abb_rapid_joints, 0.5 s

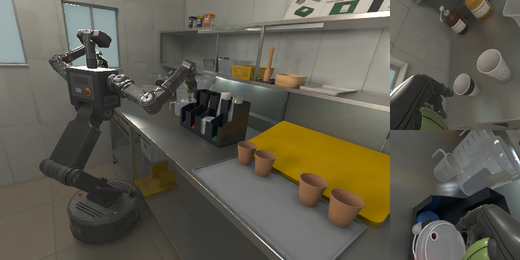R joints 116 115 -76 99 105 -96 -43, 241 -576 235, 7 -15 -99, 88 48 -1, 50, tips 15 3 125, 15 92 126, 6 45 67, -10 42 59, -22 41 53. L joints 128 74 -100 93 85 -81 10, 486 450 298, 3 17 -99, -100 9 -1, 69, tips 15 12 123, 15 -101 125, 6 -43 74, -9 -41 66, -21 -39 59. Torso joints 389. Base. Camera -902 -1153 512, 85 39 -36, 44 -90 6
T_ROB_R: MoveAbsJ [115.7,115.3,-75.9,99.5,104.8,-95.9,-43.1], vmax, fine, tool0;
T_ROB_R: g_MoveTo 50.4;
T_ROB_R: Set_thumb [14.7,2.7,124.7];
T_ROB_R: Set_index [15.0,91.6,125.8];
T_ROB_R: Set_middle [6.3,44.6,66.6];
T_ROB_R: Set_ring [-9.7,41.8,59.0];
T_ROB_R: Set_little [-21.8,40.6,53.3];
T_ROB_L: MoveAbsJ [128.1,73.8,-100.2,93.1,84.9,-81.0,10.0], vmax, fine, tool0;
T_ROB_L: g_MoveTo 68.9;
T_ROB_L: Set_thumb [15.2,11.8,123.1];
T_ROB_L: Set_index [15.1,-100.8,125.2];
T_ROB_L: Set_middle [6.0,-43.4,73.9];
T_ROB_L: Set_ring [-9.4,-40.6,65.7];
T_ROB_L: Set_little [-21.3,-38.9,59.2];
Set_torso [388.9];
Set_base [0.0,0.0,0.0];

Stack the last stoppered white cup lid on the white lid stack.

T_ROB_R: MoveAbsJ [115.7,113.6,-79.6,83.1,96.4,-90.6,-48.5], vmax, fine, tool0;
T_ROB_R: g_MoveTo 35.3;
T_ROB_R: Set_thumb [14.7,8.9,125.2];
T_ROB_R: Set_index [14.9,85.3,126.5];
T_ROB_R: Set_middle [6.3,44.6,66.5];
T_ROB_R: Set_ring [-9.8,41.1,58.9];
T_ROB_R: Set_little [-21.5,40.6,53.1];
T_ROB_L: MoveAbsJ [127.9,73.9,-100.3,93.3,84.8,-80.8,10.1], vmax, fine, tool0;
T_ROB_L: g_MoveTo 69.1;
T_ROB_L: Set_thumb [15.1,12.0,123.5];
T_ROB_L: Set_index [15.0,-105.0,123.5];
T_ROB_L: Set_middle [6.0,-43.7,73.7];
T_ROB_L: Set_ring [-9.5,-39.8,65.2];
T_ROB_L: Set_little [-20.7,-39.1,58.7];
Set_torso [390.7];
